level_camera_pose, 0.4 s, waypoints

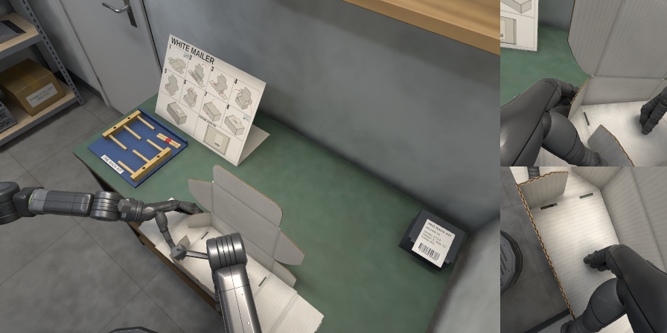R -69 815 218, -8 86 -51, 7 52 85, 96, tips 15 -9 123, 21 105 125, 4 106 126, -12 107 122, -28 104 102. L -174 812 373, 63 59 -50, -62 0 -79, 96, tips 15 12 123, 20 -108 123, 4 -106 126, -12 -107 122, -28 -103 103. Base. Camera 862, 0 81 59, 100 0 0
R483704304492586449507552585096t500500500i500500500m500500500r500500500l500500500 L456703343563559450438500421096t500500500i500500500m500500500r500500500l500500500 B500500500

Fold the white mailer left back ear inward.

R483706303491583446505555583096t500502501i500502499m501521495r500501500 L456702343563559450438500422096t501500500i502504502l500499499
